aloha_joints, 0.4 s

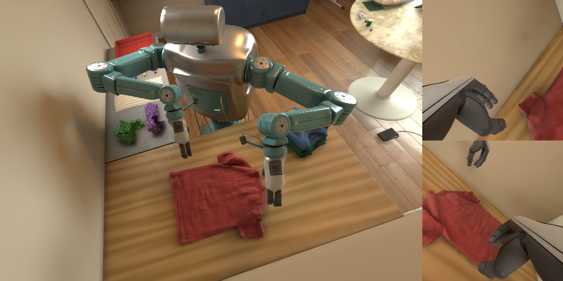R joints 125 15 -95 117 67 -71 79, 473 55 137, 4 2 -100, 85 52 4, 42, tips 15 19 124, 21 75 125, 4 75 125. L joints 98 75 -62 120 55 -90 64, 554 398 179, 14 7 -99, -89 -42 -15, 34, tips 15 -23 124, 21 -71 125, 4 -71 125. Torso joints 153. Base. Camera 789 379 818, -46 -30 -83, -39 91 -12
[1.707, 1.306, -1.088, 2.097, 0.965, -1.570, 1.121, 0.35, 0.015, -0.023, 0.124, 0.021, -0.071, 0.125, 0.004, -0.071, 0.125, 2.177, 0.265, -1.665, 2.046, 1.162, -1.231, 1.370, 0.43, 0.015, 0.019, 0.124, 0.021, 0.075, 0.125, 0.004, 0.075, 0.125, 0.153, 0.000, 0.000, 0.000]

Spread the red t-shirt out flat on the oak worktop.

[1.639, 1.215, -1.122, 1.920, 0.931, -1.457, 1.051, 0.35, 0.015, -0.022, 0.124, 0.021, -0.072, 0.125, 0.004, -0.071, 0.125, 2.148, 0.096, -1.650, 2.017, 1.143, -1.266, 1.450, 0.44, 0.015, 0.018, 0.124, 0.021, 0.075, 0.125, 0.004, 0.075, 0.125, 0.153, 0.000, 0.000, 0.000]
